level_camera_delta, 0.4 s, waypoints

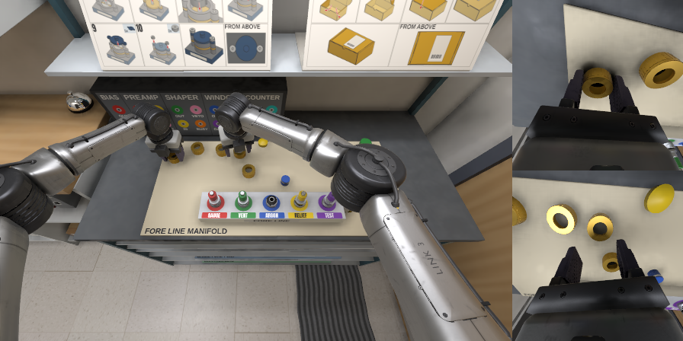R -60 527 406, -3 99 12, 97 0 24, 57. L -288 574 411, 0 100 0, 100 0 0, 44. Base. Head 0 59. Camera 604, 0 85 52, 100 0 0

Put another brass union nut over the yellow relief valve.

R505515515501499500500 L500500500500500500490 B500500500 E500500
